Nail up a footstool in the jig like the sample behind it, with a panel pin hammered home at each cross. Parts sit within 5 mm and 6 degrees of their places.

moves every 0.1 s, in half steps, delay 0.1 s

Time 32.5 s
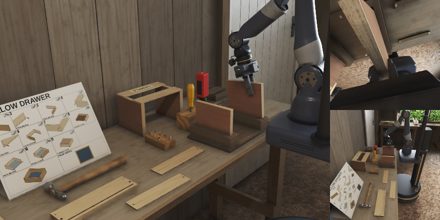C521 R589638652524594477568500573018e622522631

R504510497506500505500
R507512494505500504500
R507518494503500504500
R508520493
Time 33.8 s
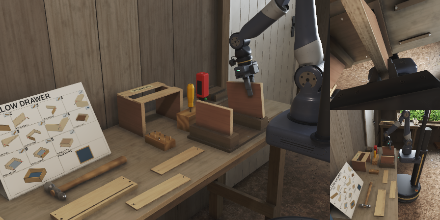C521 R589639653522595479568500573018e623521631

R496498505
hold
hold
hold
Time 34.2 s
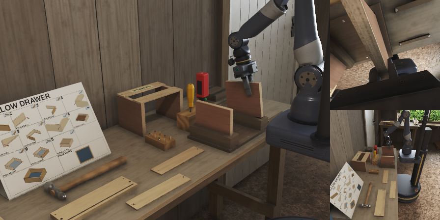C521 R588639654522595479568500573018e622522631

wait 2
R503498499506500507500
R506496496510500511500
R508492493512500512500
R507492494512500512500
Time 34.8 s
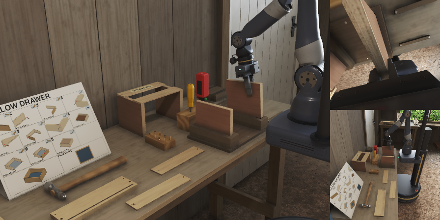C521 R589639653517597484568500573018e625521629

hold
hold
hold
hold
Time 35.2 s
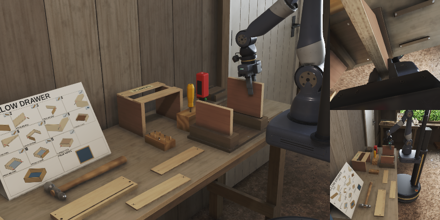C521 R589638652513598488568500573018e630520625

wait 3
R503500499
R503502499
R502504501
R502504501
R500506500
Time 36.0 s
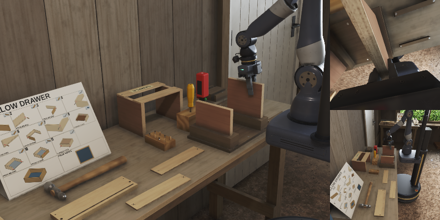C521 R590639652513598487568500573018e629520626

R500508500
R500508500502500501500
R502506501
hold
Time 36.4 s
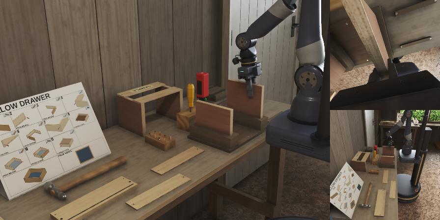C521 R589641652513598488568500573018e628520626

hold
hold
R500516500
R500536500
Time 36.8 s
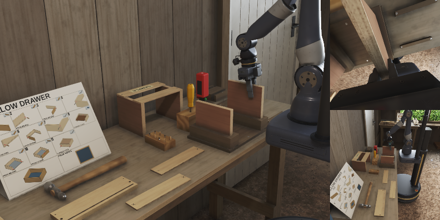C521 R590641652513598488568500573018e628520627

R502542501
R502536501
R502520501
R500506500
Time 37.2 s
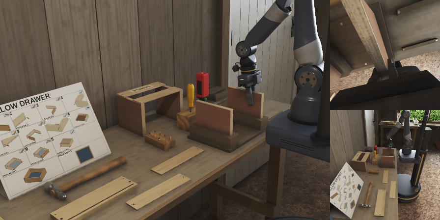C521 R590650652513598488568500573018e621522632

hold
hold
R502506501500500500518
hold
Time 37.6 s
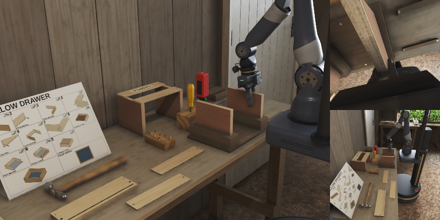C521 R589650652513598488568500573018e620522632

hold
hold
hold
hold
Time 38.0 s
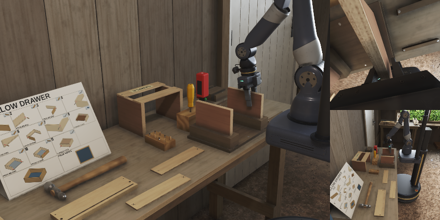C521 R590651652513598488568500573036e620522633

hold
R500476500
R500450500
R497432496499496502500
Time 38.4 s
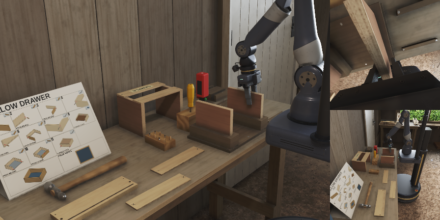C521 R589647652513598488568500573036e621522631

R493424492499490502504
R483414485502482501500
R471410477502474501505
R465410472501470503500
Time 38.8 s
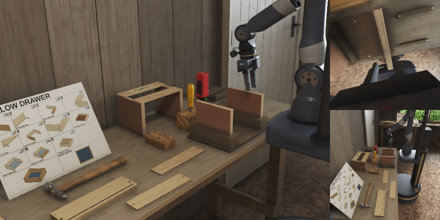C521 R586630650513599490560500580043e634519622

R460414468501466503504
R450432461501464503500
R437450450501464503504
R428474442500464504500
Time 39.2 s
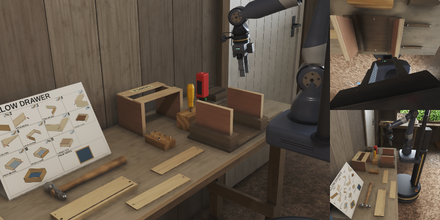C521 R576613641513599495538500592051e641519618

R422492436500466504504
R420500435500466504500
R418502435500464504504
R422502436500466504500
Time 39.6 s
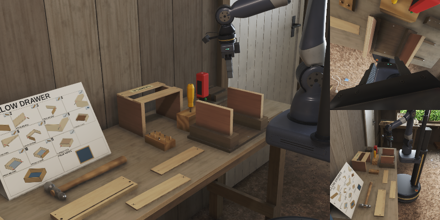C521 R557611625511599500509500600060e629519619

R424508437497466505503
R432528443497464505500
R441552452497464505504
R448572460497464505500
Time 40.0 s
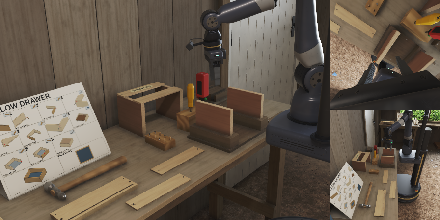C521 R544615614508600501485500599066e619521618

R456584466497466505504
R460590468497466505500
R462592469498466504504
R462592469498464504500
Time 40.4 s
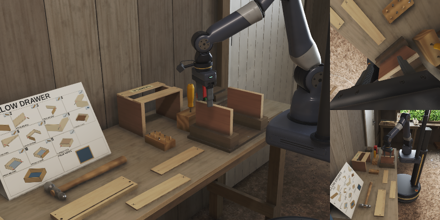C521 R534633606505600501460501592074e603526615

R462590469497464505503
R464588469497466505500
R465584470497468505503
R468572474498472504500
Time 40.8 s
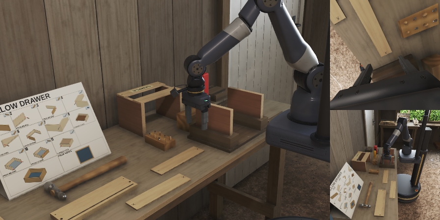C521 R525653598502600501437500578081e587535610

R476556480498478504500
R487530490498488504500
hold
hold
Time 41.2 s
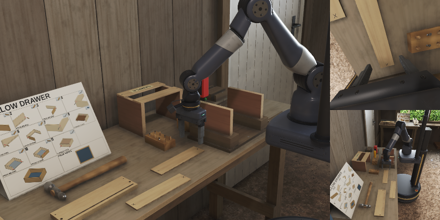C521 R521664595500600500427500569081e578543607

hold
hold
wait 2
R500514496500500500497
R496530489500500500495
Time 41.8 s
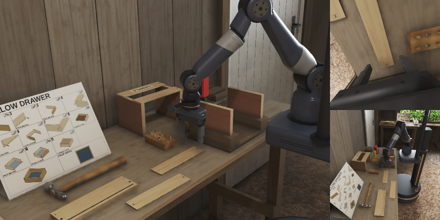C521 R521664595500600500428500569081e579543607

R494538488
R495536491
R498532495
R499526497500502500496
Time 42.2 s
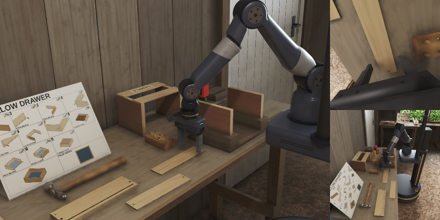C521 R520672592500600500428500569076e574548605

R501522498
R503520499
R502510501
hold
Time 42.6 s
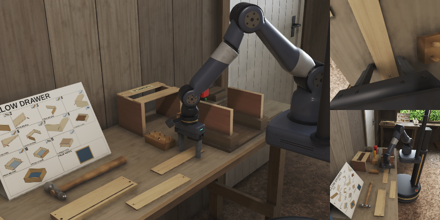C521 R520677592500600500428500570072e571551604

hold
R502500501
hold
hold
hold
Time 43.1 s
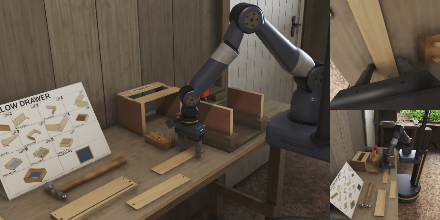C521 R520677592500600500428500570072e571551604

R502498501500500500460
R502498501500500500460
R502498501500500500460
R502498501500500500460
R502498501500500500460
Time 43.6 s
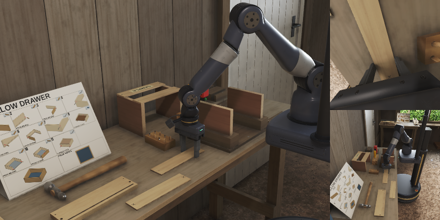C521 R520677592500600500428500570056e571551604

R502498501500500500490
R502498501500500500490
R502498501500500500490
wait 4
R502478501
R502454501
R507430508
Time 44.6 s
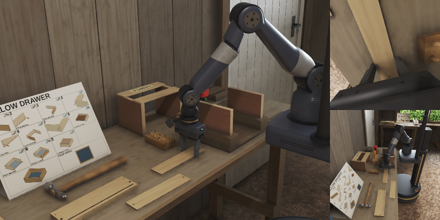C521 R520676592501600500428500570055e572550604

R512414517
R517402524
R519400525
R518398526500498500500
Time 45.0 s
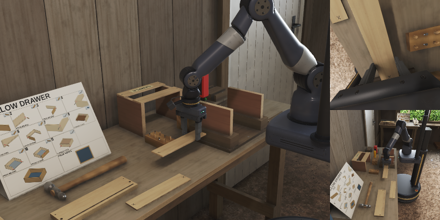C521 R522658595500600500428500569055e582540608

R521400530
R529410541
R537426553
R547452569
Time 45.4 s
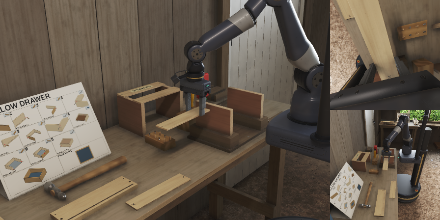C521 R526636602500600500427500569055e596530613

R556478582
R560492588
R560498588
R558500587
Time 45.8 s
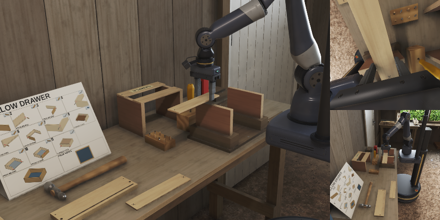C521 R539629622500600500427500569055e611523620

R560502588
R560504588
R560506588
R561506586500498500500
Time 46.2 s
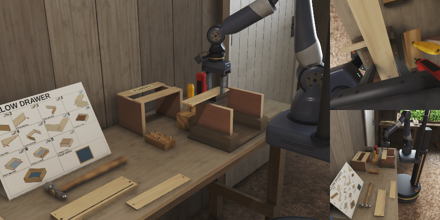C521 R550630639500600500427500569055e617522624

R558508583
R546508571
R534506554
R519502529
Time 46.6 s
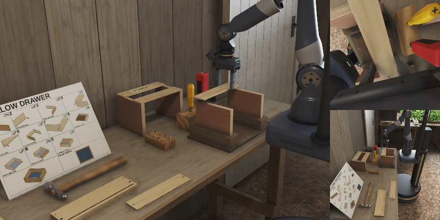C521 R562632656500600499427500568055e622521627

hold
hold
hold
hold
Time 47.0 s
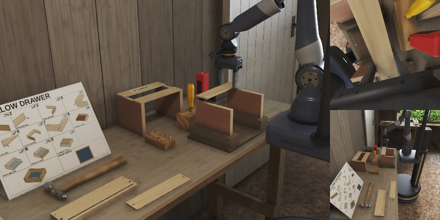C521 R564632660500600500427500568055e623521628

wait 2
R500506500
R501514498
R501516498
R501512498
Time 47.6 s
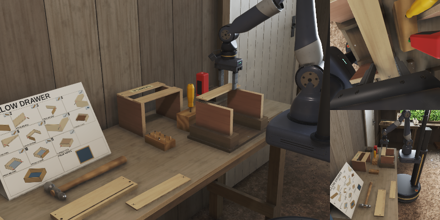C521 R564634660500600500427500568055e622521628

R500510500
R500508500
hold
hold
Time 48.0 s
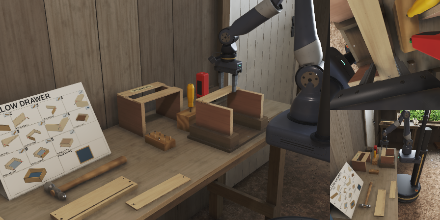C521 R564636660500600500427500568055e620522629

hold
R503496499
R505494498
R505498498
R504502500
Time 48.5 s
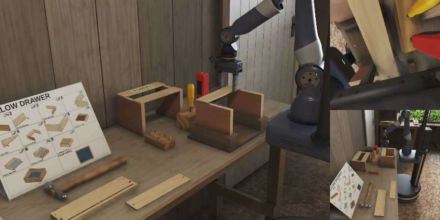C521 R564636659500600500427500568055e621521629

R503504499
hold
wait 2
R502500501500500500517
hold
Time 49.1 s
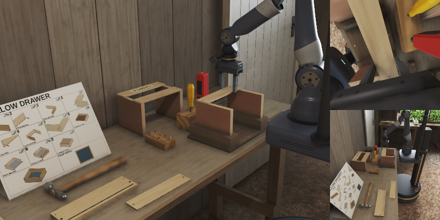C521 R565636659500600500427500568055e620521629

hold
hold
hold
hold
hold
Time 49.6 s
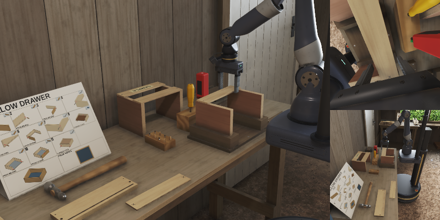C521 R565637659500600500427500568072e620521629

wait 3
R500498500500500500460
R500498500500500500460
R502500501500500500460
R502500501500500500460
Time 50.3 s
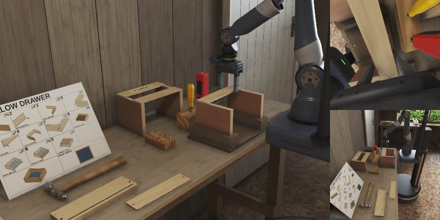C521 R564636659500600500427500568061e620521629

R503500499500500500490
R503500499500500500490
R502500501500500500490
hold
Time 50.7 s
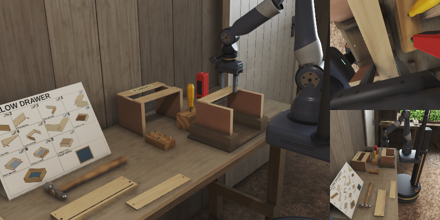C521 R565636659500600500427500568055e620521629

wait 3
R500496500
R500494500
R499494502
R498496504
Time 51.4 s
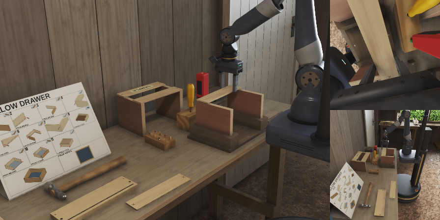C521 R564636659500600500427500568055e621521629

R498500504
R499504502
hold
R503502499
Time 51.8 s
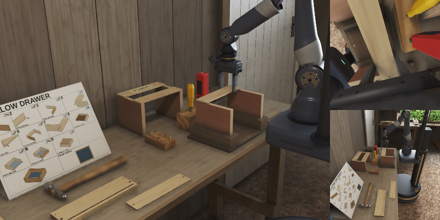C521 R564636660500600500427500568055e620522629

hold
hold
hold
R500500500500500500517
hold
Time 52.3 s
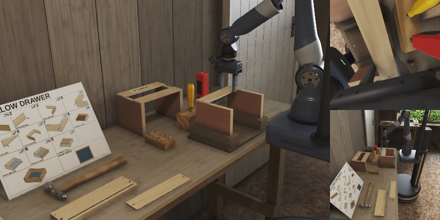C521 R564636660500600500427500568055e620522629

hold
hold
hold
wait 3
R501474498
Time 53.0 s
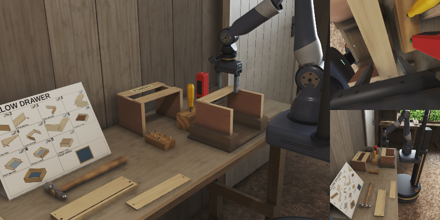C521 R564637660500600500427500568072e620522629

R494454488499502502500
R476460458495502506500
R458480425489502508500
R449490407489502510500
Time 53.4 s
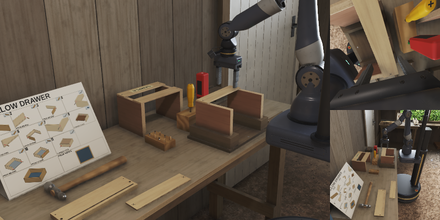C521 R562630655498600498427500569072e624521626

R448496404488502512503
R446498404487502514500
R445498405487502514500
R446498404488502512500
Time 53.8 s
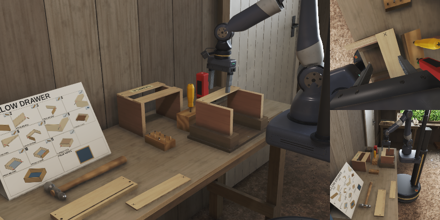C521 R549628632489599489429500570075e622521622

R444498403488502512500
R444496403487502514500
R446496404487502514500
R446496404488502512500
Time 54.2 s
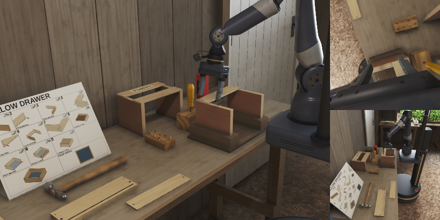C521 R538628613481597482430500571075e618521620

R445496405488502512503
R443496405487502514500
R445496405487502514500
R446496404487502514500
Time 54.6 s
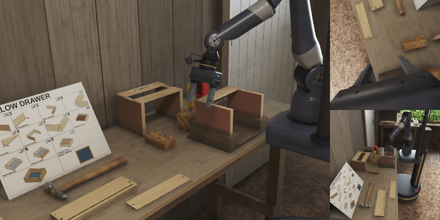C521 R526627591473593474431500572078e611523615

R446496404487502514500
R445496405487502514500
R445496405487502514500
R445494405487502514500
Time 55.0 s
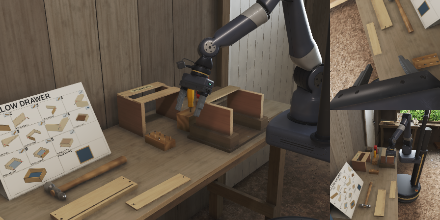C521 R514627570464587466432500573078e603527609

R446494408490502513500
R455496423490502511500
R466498442491502509500
R481496469
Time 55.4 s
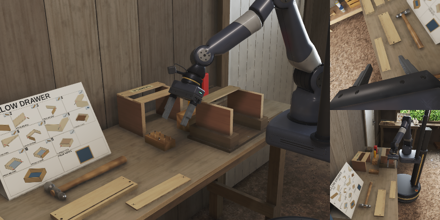C521 R503626550456581460433500574078e595532601

hold
hold
R502500501
hold
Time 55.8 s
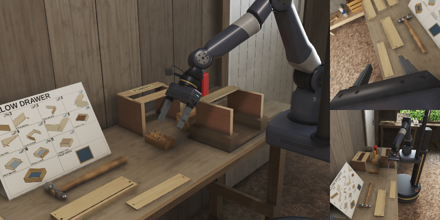C521 R501626546454579459433500575078e593533599

hold
hold
R504516502505500494500
R505534498512498488500
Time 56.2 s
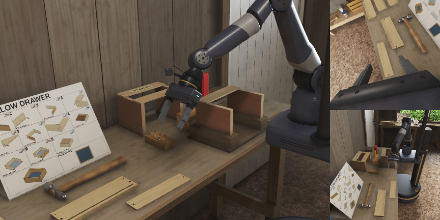C521 R501626546455579459433500575078e593534599

R504552495518498482500
R507562494520498476500
R507566494523498475500
R507566494523498475500
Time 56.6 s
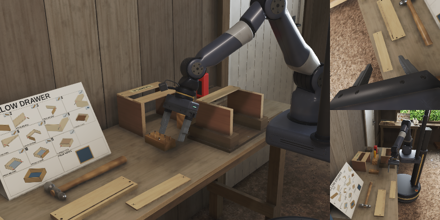C521 R502639545468590470432500573078e587539594

R509566495523498475500
R509564495523498475500
R507562494523498475500
R507562494523498475500
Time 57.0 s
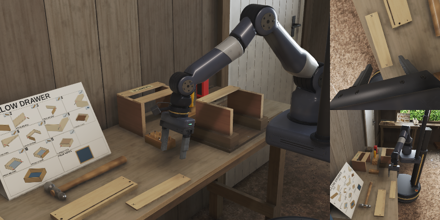C521 R503653543487598487431500572078e577551587

R506550496518498480500
R506534496513498486500
R504516500
R504504502503500499500
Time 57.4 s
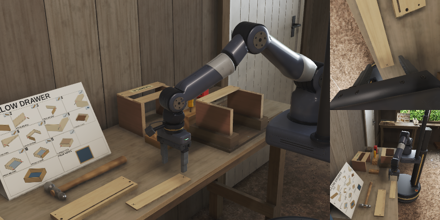C521 R504663542500600499430500571078e570564580

R502498501
hold
hold
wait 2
R499514497
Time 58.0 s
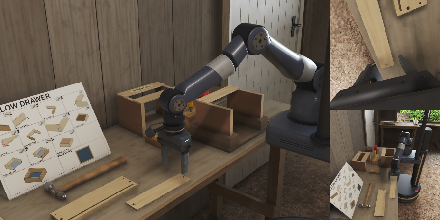C521 R505663542500600500430500571078e570565580

R496532494500500500497
R495540491500502500500
R497538492
R500532496
